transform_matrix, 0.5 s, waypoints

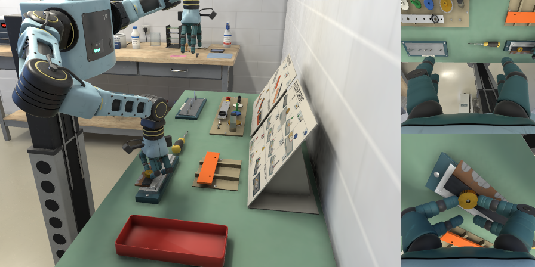R 355 -220 42, 0 0 -100, -63 78 0, 23, tips 19 -20 109, 19 20 109, -19 16 107, -19 -16 107. L 382 199 355, 0 0 -100, 0 -100 0, 112, tips 19 66 131, 19 -66 131, -19 -66 131, -19 66 131. Base. Camera 638 -1050 577, -16 90 -41, 98 18 0
right matrix: -0.775 -0.632 -0.002 0.355 -0.632 0.775 0.004 -0.220 -0.002 0.004 -1.000 0.042; gripper: 0.023; thumb: 0.019 -0.020 0.109; index: 0.019 0.020 0.109; middle: -0.019 0.016 0.107; ring: -0.019 -0.016 0.107
left matrix: 1.000 0.000 -0.002 0.382 0.000 -1.000 0.000 0.199 -0.002 0.000 -1.000 0.355; gripper: 0.112; thumb: 0.019 0.066 0.131; index: 0.019 -0.066 0.131; middle: -0.019 -0.066 0.131; ring: -0.019 0.066 0.131
base: 0.000 0.000 0.000

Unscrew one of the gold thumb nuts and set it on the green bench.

right matrix: 0.432 -0.902 -0.001 0.333 -0.902 -0.432 0.003 -0.216 -0.003 0.000 -1.000 0.043; gripper: 0.008; thumb: 0.019 -0.016 0.107; index: 0.019 0.015 0.106; middle: -0.019 0.015 0.106; ring: -0.019 -0.015 0.106
left matrix: 1.000 0.001 -0.002 0.381 0.001 -1.000 0.000 0.199 -0.002 0.000 -1.000 0.355
